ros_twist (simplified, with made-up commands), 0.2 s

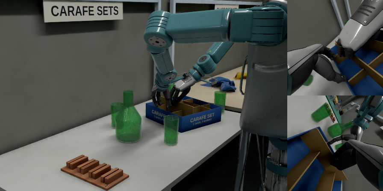R 502 -73 92, 40 3 -91, 25 96 14, 0, tips 14 40 123, 21 52 125, 5 53 125. L 523 -14 86, -7 -25 -97, -92 40 -4, 70, tips 16 -4 125, 21 -89 126, 4 -90 125. Base. Camera -238 1151 506, 58 -77 -26, -80 -60 1

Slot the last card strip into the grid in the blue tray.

right_twist: {linear: {x: -0.001, y: -0.006, z: 0.000}, angular: {x: 0.07, y: -0.06, z: -0.01}}
right_gripper: {position: 0.000}
right_thumb: {thumb_x: 0.000, thumb_y: 0.000, thumb_z: 0.000}
right_index: {index_x: 0.000, index_y: 0.000, index_z: 0.000}
right_middle: {middle_x: 0.000, middle_y: 0.000, middle_z: 0.000}
left_twist: {linear: {x: 0.000, y: 0.000, z: 0.000}, angular: {x: 0.00, y: 0.00, z: 0.00}}
left_gripper: {position: 0.070}
left_thumb: {thumb_x: -0.006, thumb_y: -0.001, thumb_z: -0.003}
left_index: {index_x: 0.000, index_y: 0.000, index_z: 0.000}
left_middle: {middle_x: 0.000, middle_y: 0.000, middle_z: 0.000}
cmd_vel: {linear: {x: 0.000, y: 0.000}, angular: {z: 0.00}}
